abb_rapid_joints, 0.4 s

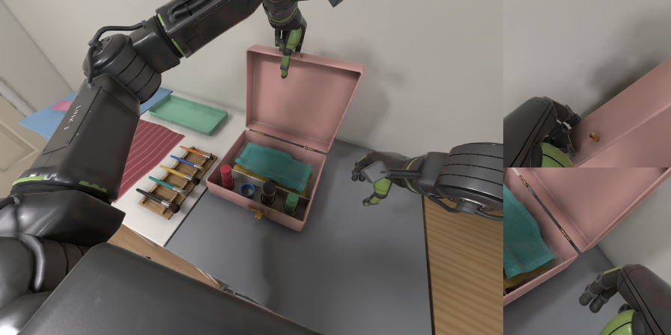R joints 89 55 -83 136 -120 80 -112, 401 -139 160, 0 0 -100, 96 27 0, 49, tips 15 14 124, 24 79 125, 6 79 125, -10 40 66, -22 39 60. L joints 99 26 -72 77 64 -82 43, 628 104 307, 8 -2 -100, -99 11 -8, 53, tips 15 -1 124, 14 -94 125, 6 -44 74, -10 -40 66, -21 -39 59. Torso joints 353. Base. Head 19 52. Camera 95 24 535, 58 21 -79, 33 -94 0
T_ROB_R: MoveAbsJ [89.0,54.7,-82.7,136.3,-120.0,79.8,-112.1], vmax, fine, tool0;
T_ROB_R: g_MoveTo 49.4;
T_ROB_R: Set_thumb [14.6,14.4,123.9];
T_ROB_R: Set_index [23.6,78.6,125.2];
T_ROB_R: Set_middle [6.0,79.0,125.1];
T_ROB_R: Set_ring [-9.8,40.0,65.8];
T_ROB_R: Set_little [-21.6,38.7,59.7];
T_ROB_L: MoveAbsJ [98.5,25.5,-71.9,77.0,63.9,-82.4,43.1], vmax, fine, tool0;
T_ROB_L: g_MoveTo 52.9;
T_ROB_L: Set_thumb [15.1,-1.1,124.1];
T_ROB_L: Set_index [14.5,-94.2,125.3];
T_ROB_L: Set_middle [6.4,-43.8,74.2];
T_ROB_L: Set_ring [-10.2,-40.2,65.6];
T_ROB_L: Set_little [-21.5,-38.9,59.5];
Set_torso [352.6];
Set_base [0.0,0.0,0.0];
Set_head [19.5,51.6];

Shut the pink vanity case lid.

T_ROB_R: MoveAbsJ [88.8,54.7,-82.8,136.3,-120.2,79.7,-112.1], vmax, fine, tool0;
T_ROB_R: g_MoveTo 49.6;
T_ROB_R: Set_thumb [14.7,13.8,123.9];
T_ROB_R: Set_index [23.6,79.4,125.1];
T_ROB_R: Set_middle [6.0,79.5,125.1];
T_ROB_R: Set_ring [-9.8,39.9,65.7];
T_ROB_R: Set_little [-21.4,38.7,59.7];
T_ROB_L: MoveAbsJ [100.5,30.4,-71.0,88.0,68.6,-89.1,48.3], vmax, fine, tool0;
T_ROB_L: g_MoveTo 51.9;
T_ROB_L: Set_thumb [15.1,-1.2,124.1];
T_ROB_L: Set_index [15.5,-91.2,125.3];
T_ROB_L: Set_middle [6.4,-43.8,74.3];
T_ROB_L: Set_ring [-10.3,-39.8,65.8];
T_ROB_L: Set_little [-20.6,-39.1,59.3];
Set_torso [353.7];
Set_base [-0.2,0.0,0.0];
Set_head [19.4,51.6];
